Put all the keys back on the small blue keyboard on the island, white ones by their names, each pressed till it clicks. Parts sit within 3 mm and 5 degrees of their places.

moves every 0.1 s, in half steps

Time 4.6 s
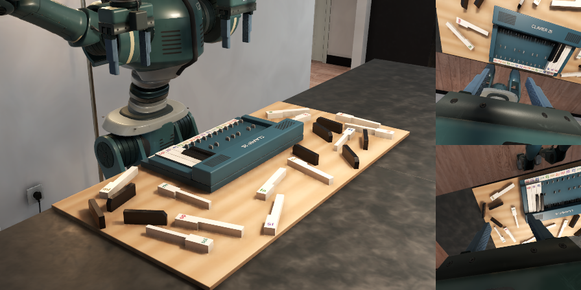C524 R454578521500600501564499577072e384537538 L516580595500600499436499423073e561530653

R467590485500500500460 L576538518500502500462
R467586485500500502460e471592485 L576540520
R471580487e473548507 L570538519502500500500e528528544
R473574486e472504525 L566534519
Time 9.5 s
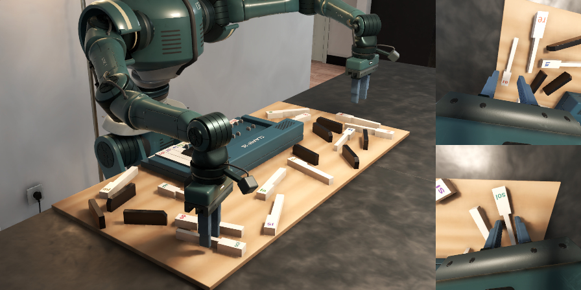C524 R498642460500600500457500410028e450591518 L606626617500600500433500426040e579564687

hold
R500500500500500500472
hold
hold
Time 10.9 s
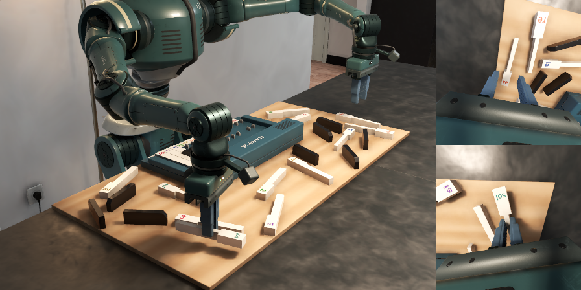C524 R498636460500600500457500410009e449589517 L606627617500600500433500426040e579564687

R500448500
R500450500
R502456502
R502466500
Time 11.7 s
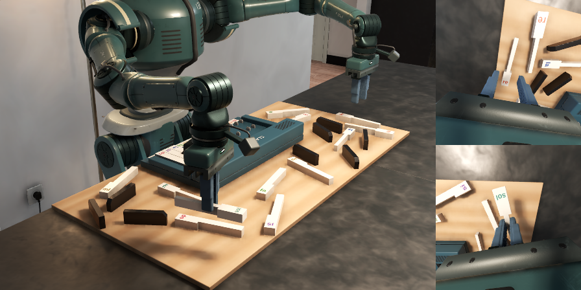C524 R498624460500600500457500410009e450583516 L606627617500600500433500426040e579564687

R501500508500496500500 L500518498500500500488
R503500518500488500500 L499536496
R507500543502470500500 L499546494
R512500571502452500500 L499542496
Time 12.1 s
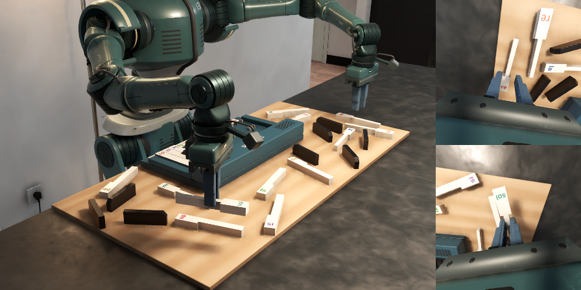C524 R499623466500600500471500404009e446585516 L606634616500600500433500426028e579567686

R517500601500434500500 L498528498
R518500621502420500500e438512494
R518502633504412501500e444490493
R519502635504412501500e463484494
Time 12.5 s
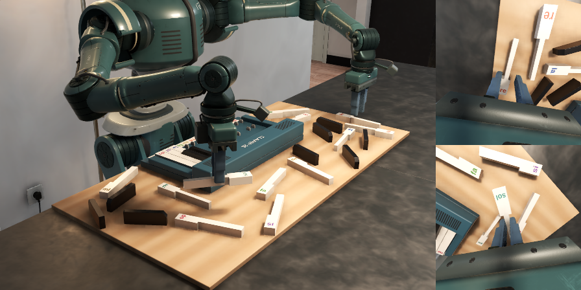C524 R502624491500600499528499404009e434589514 L606636616500600500433500426028e579568685

R521500634504410499500e481488497
R521500634502410500500e496494499
R521500634502410500500e510500500
R520500632502412502500e520492499
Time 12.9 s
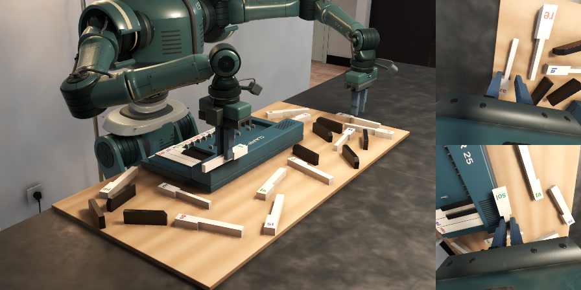C524 R506624519500600499580499440009e432587514 L606636616500600500433500426028e579568685

R521500634502410502500e535490500
R521498636502410500500e545494503
R523498634502410500500e558486504
R520500632502412500500e571486510
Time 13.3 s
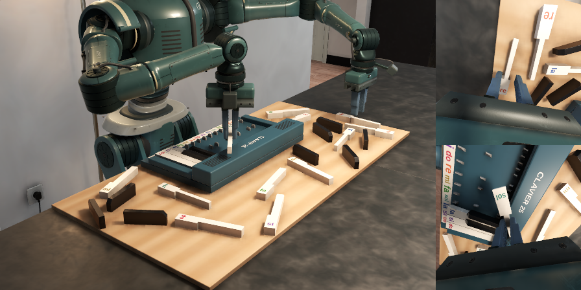C524 R510624547500600499600500502009e441585515 L606636616500600500433500426028e579568685

R520500632502412500500e582484517
R520500632502412500500e589482523
R519498623500418500500e590484529
R517500611500426500500e585492534
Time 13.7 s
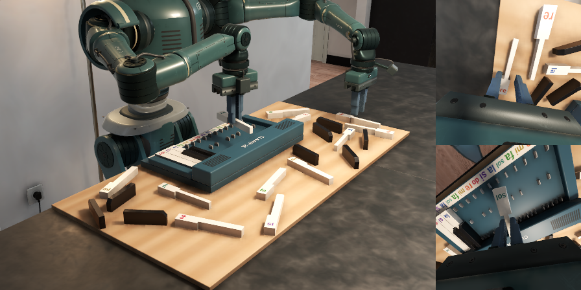C524 R513624574500600499580500560009e459582519 L606636616500600500433500426028e579568685

R512502583502444500500
R507504554502464500500
R504506526502482500500
R501508508500494500500
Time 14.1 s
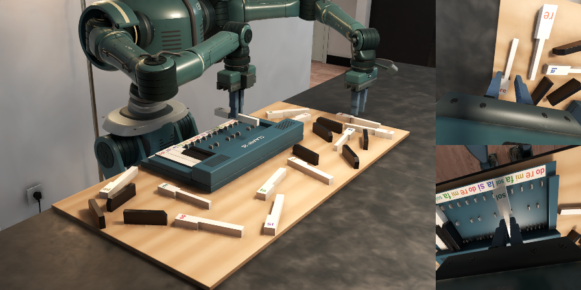C524 R515625584500600500564500577009e469582524 L606636616500600500433500426028e579568685

hold
R500502500
hold
hold
R503514495 L504508499
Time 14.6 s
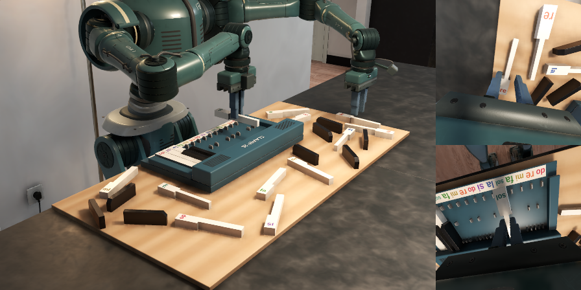C524 R515626584501600500564500577009e469582524 L606636616500600500433500426028e579568685

R505526491 L506516499500498500500
R503532493 L504522499
R502530498 L500522500
R500524500 L500516500
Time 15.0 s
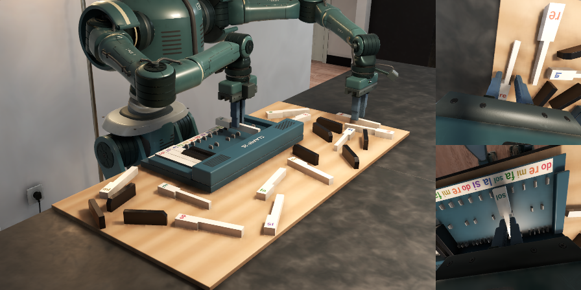C524 R515632583500600500564500577009e468585524 L607640616500600500433500426028e579570684

R500520500 L500510500500500500472
R500516500
R500514500
hold
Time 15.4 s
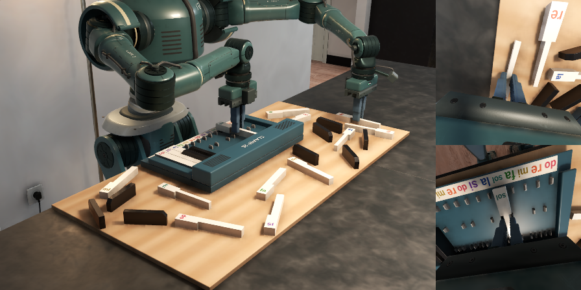C524 R515635583501600500564500577009e467587524 L607641616500600500433500426009e579571684

R498504500498500500500
hold
hold
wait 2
R498508500 L500494500
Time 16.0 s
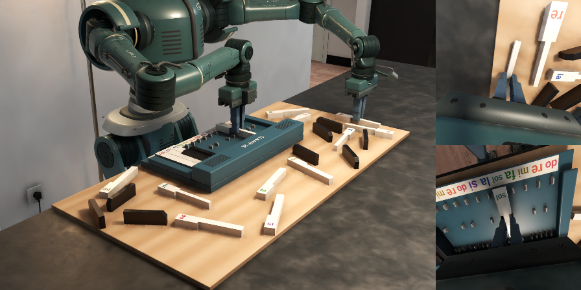C524 R515635583501600499564500577009e468587524 L607641616500600500433500426009e579571684

R498514500 L500488500
R498518498 L500476500
R498518498 L500464500
L500452498
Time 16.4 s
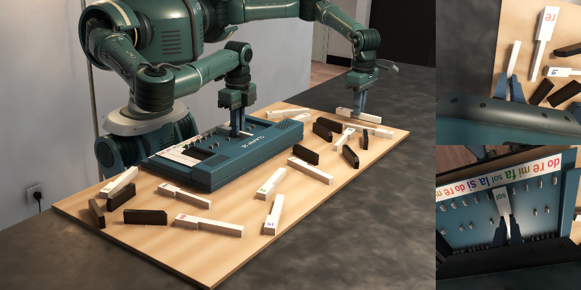C524 R515637583501600499564500577009e467588524 L607635616500600500433500426009e579569685

L502448498
R498508500 L502450500
R500504500 L502456500
R500502500 L500466498e498482500
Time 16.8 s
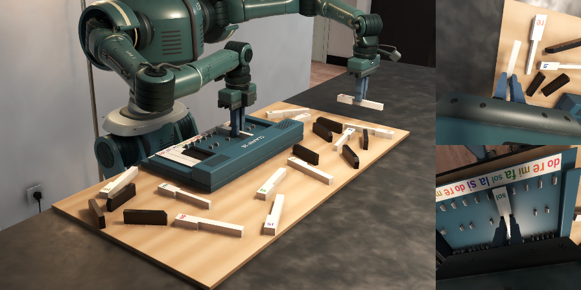C524 R515637583501600499564500577009e467588524 L607625616500600500433500426009e579565686

L500476498e498480498
L500488500e500492498
hold
hold
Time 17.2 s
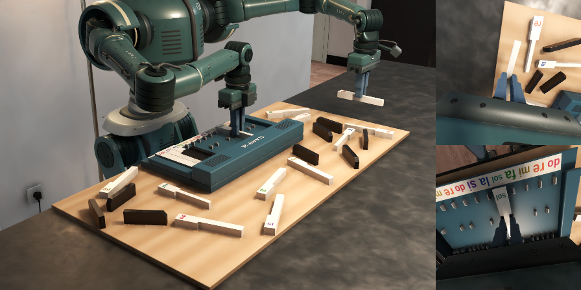C524 R515637583501600499564500577009e467588525 L607623616500600500433500426009e579563685

hold
hold
R500502500500500500510
R500502500500500500506
hold
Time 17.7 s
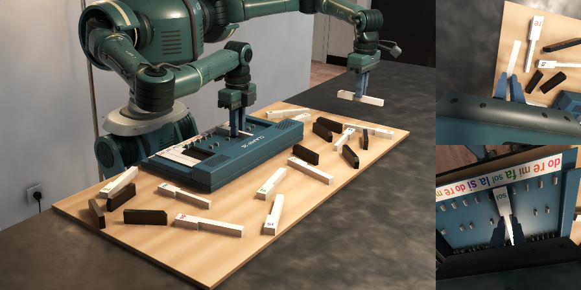C524 R515637583501600499564500577015e467588524 L607623616500600500433500426009e579563686

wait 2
R500500500
R500494500 L498500498
R500484500 L489500498
R502470500 L470500493
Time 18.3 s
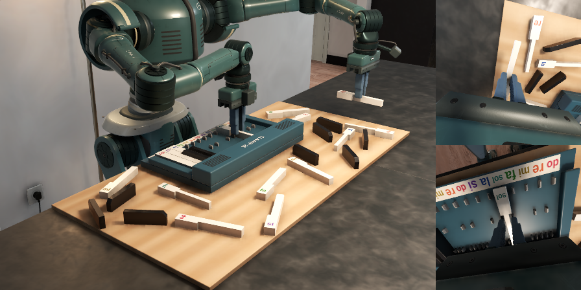C524 R515635583501600499564500577015e468587524 L606623616500600500433500426009e579563686

R504458497 L443500485
R510458488500502500500 L413500478
R524468474500504500500 L390500472500498500500
R544482450500508500520 L375500468e499486484
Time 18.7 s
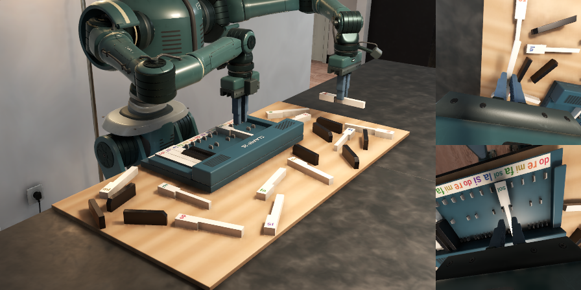C524 R518627580501600499565500576015e468583524 L589623611500600500434500425009e578563686

R563494427502512500500 L371498467500498502500e499482472
R574500410500514500500 L371500467
R583502403500514500500 L370500465500498502500
R585502400500514500500 L371500467
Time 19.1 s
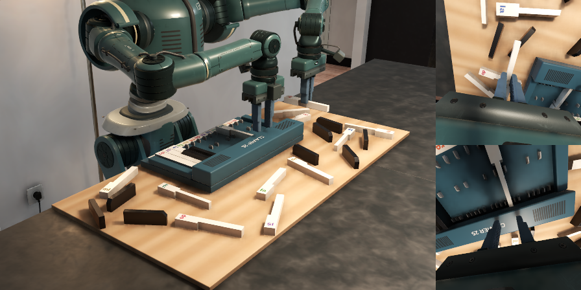C524 R533627563500600500572500569035e469581524 L562623604500600500435500424009e578560677

R587502400500514500500 L371500467
R583506403498514498500 L375500468500498500500e486486419
R578516408498512498500 L384500471e480484416
R566528422498510498500 L403502476e477488425
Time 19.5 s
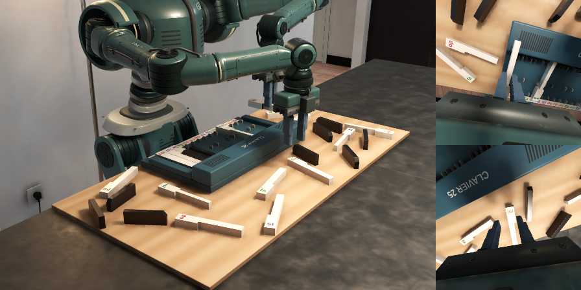C524 R550628543500600501579500562035e476580529 L535623598500600500435500424009e575557660

R547538443498508498500 L430504481500498502500
R529538467498506498500 L460506491
R514530485 L483506497
R504518499 L496506499
